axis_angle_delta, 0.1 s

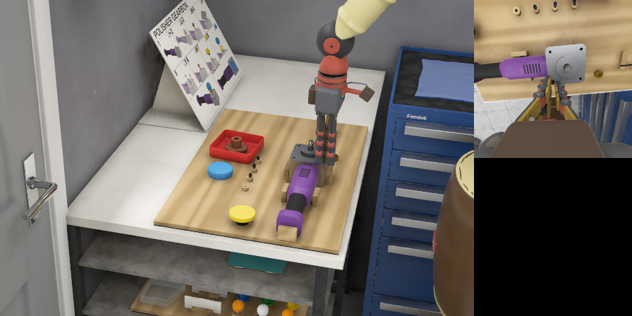R 466 -53 95, -1 -1 -100, -11 -99 1, 7. Base. Camera 385 1549 943, 15 -87 -48, -98 -19 2

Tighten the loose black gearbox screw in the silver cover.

position: 0.2 0.3 0.1; rotation: 0.01 -0.01 -1.00 30.0; gripper: 0.0
base: 0.0 0.0 0.0
